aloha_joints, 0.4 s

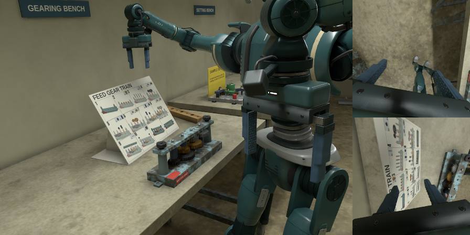R joints 140 87 -113 102 -82 115 -34, 343 -481 345, 0 0 -100, -77 63 0, 60. L joints -11 118 13 114 -65 80 -141, 369 381 289, 0 0 -100, 19 -98 0, 110. Torso joints 485. Base. Camera 661 694 492, -35 -89 -30, -92 39 -6
[-0.196, 2.057, 0.229, 1.987, -1.130, 1.394, -2.465, 1.00, 2.441, 1.517, -1.978, 1.781, -1.428, 2.012, -0.601, 0.54, 0.485, 0.000, 0.000, 0.000]

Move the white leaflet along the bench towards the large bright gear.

[-0.195, 2.056, 0.230, 1.987, -1.129, 1.394, -2.465, 1.00, 2.435, 1.523, -1.978, 1.790, -1.425, 2.007, -0.594, 0.54, 0.485, 0.000, 0.000, 0.000]
